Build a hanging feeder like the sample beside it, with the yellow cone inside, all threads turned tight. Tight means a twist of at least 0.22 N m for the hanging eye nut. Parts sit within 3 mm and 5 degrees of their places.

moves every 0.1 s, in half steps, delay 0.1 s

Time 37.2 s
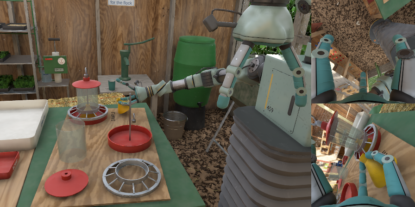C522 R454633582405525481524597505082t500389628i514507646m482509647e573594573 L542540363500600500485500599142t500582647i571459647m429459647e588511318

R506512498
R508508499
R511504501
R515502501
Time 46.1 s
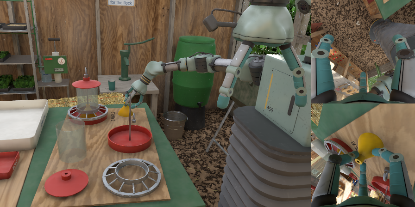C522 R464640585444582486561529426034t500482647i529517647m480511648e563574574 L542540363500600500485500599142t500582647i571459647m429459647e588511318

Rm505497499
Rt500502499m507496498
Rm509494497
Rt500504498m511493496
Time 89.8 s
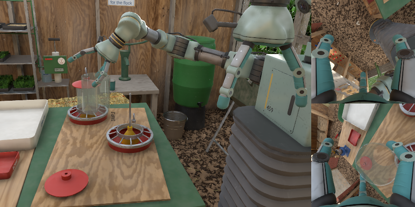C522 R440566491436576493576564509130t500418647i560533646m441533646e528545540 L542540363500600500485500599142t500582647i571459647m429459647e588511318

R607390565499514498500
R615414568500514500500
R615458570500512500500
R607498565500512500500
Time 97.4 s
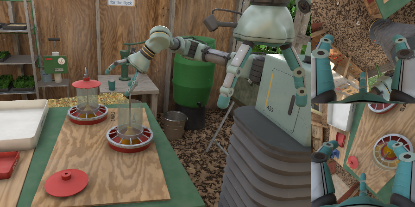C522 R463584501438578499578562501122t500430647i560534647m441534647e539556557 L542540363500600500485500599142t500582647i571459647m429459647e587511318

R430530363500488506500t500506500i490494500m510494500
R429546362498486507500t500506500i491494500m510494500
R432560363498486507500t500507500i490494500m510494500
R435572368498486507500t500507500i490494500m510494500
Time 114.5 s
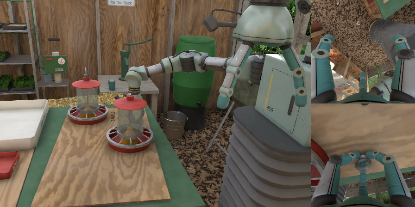C522 R474651558500600500557500582018t500483646i515508646m486508646e542570559 L542540363500600500485500599142t500582647i571459647m429459647e588511318

Rt500511495i486492492m514492492
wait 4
R503494497
hold
hold
hold
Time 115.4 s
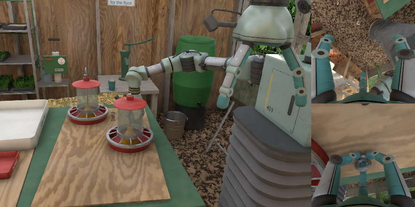C522 R474651558500600500557500582016t500484645i514508645m486508645e542570559 L542540363500600500485500599142t500582647i571459647m429459647e588511318

hold
R504480499
R503458497500498500500
R502420489500486500500
R502386476500470500500
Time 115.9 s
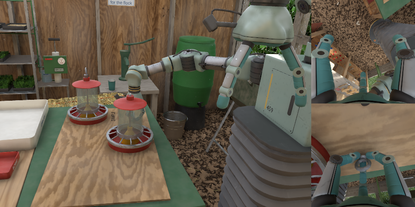C522 R474646557500600500556500583016t500484645i514508645m486508645e543567560 L542540363500600500485500599142t500582647i571459647m429459647e588511318

R503360461500446500500e503424503
R503346446500424500500
R503342435500408500500
R503340429499398498500
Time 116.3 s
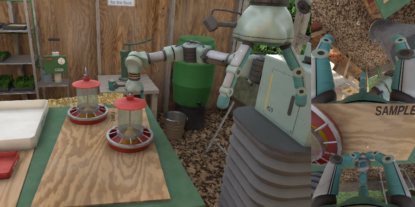C522 R474625551499600500526500597016t500484645i514508645m486508645e544556561 L542540363500600500485500599142t500582647i571459647m429459647e588511318

R502342427499394498500
R504344425499392498500
R503350416500390500500
R503362406500388500500
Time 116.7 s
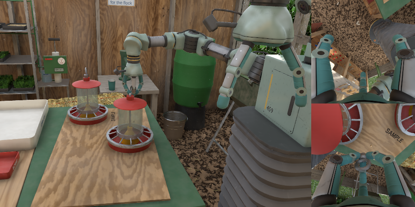C522 R474602540500600500471500596016t500484645i514508645m486507645e543543558 L542540363500600500485500599142t500582647i571459647m429459647e588511318

R503388385500386500500
R504418370500386500500
R504454363499394498500
R503480368499408498500
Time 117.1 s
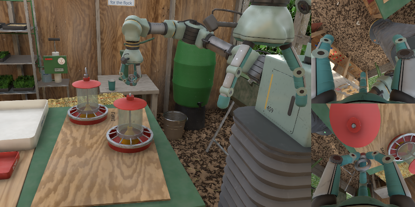C522 R474588522500600500423500564016t500484645i514508645m486507645e539533550 L542540363500600500485500599142t500582647i571459647m429459647e588511318

R503504399500434500500
R503516435500458500500
R504516469
Ri487492493m513494493
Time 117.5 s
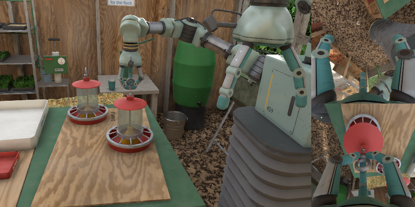C522 R474589509500600500408500538016t500484645i514508645m486507645e535533544 L542540363500600500485500599142t500582647i571459647m429459647e588511318

hold
hold
hold
hold
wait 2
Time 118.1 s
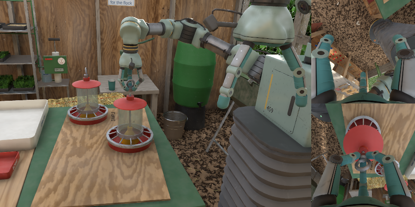C522 R474590508500600500407500537016t500484645i514508645m487508645e535533544 L542540363500600500485500599142t500582647i571459647m429459647e588511318

R503498501
hold
R503498501
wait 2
R503500501
R503504501
R501508502
R503510501
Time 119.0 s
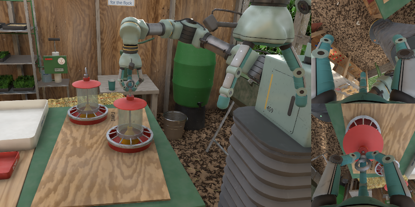C522 R474590509500600500407500537016t500484645i514508645m487508645e535534545 L542540363500600500485500599142t500582647i571459647m429459647e588511318

R503510501
R502510499
R502510499
R502512499
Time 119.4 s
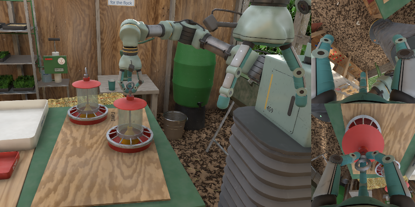C522 R473592509500600500407500537016t500484645i514508645m487508645e534535545 L542540363500600500485500599142t500582647i571459647m429459647e588511318

hold
R502506499
hold
hold
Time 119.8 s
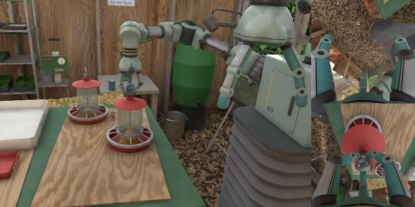C522 R473594509500600500407500537016t500484645i514508645m487508645e534535545 L542540363500600500485500599142t500582647i571459647m429459647e588511318

R502500499500516500500 L498506511503498501500t500496500i496502500m504502500
R502500499501536502500m512493494 L492516526503496503500t500488500i489506500m511506500
R503500501501564502500 L480536553508494506500t500488500i490506500m510506500
R503500501501590502500 L469554576511492509500t500490500i491506500m509506500
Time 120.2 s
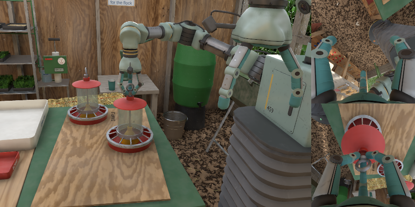C522 R473594509500600500413500550016t500484645i514507645m487509645e534536545 L541542366499600502483498599127t500572647i562464647m438464647e585513318

R503500501500618500500 L462570598517490511500t500494500i491506500m509506500
R503500501500640500500t500510495i486496493m510490493 L457578608519488512500t500495500i490506500m510505500
R503500501500654500500 L455580615519486512500t500495500i490505500m510505500
R503498501500662500500i486498493 L456580617521486512500t500494500i490505500m510505500
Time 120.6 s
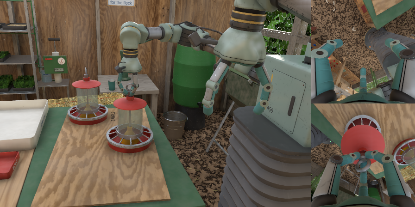C522 R473594509500600500461500592015t500484645i514505645m487509645e534537546 L534554381493599509478489597105t500564647i551471647m449471647e572522320

R504498501500666500500 L456580617521486512500t500493500i490505500m510506500
R503498501500668500500 L456582617521486512500t500492500i490506500m510506500
R504498501500668500500 L456582617521486512500t500491500i490506500m510506500
R504498499501666502500 L456582617523488511500t500491500i490506500m510506500
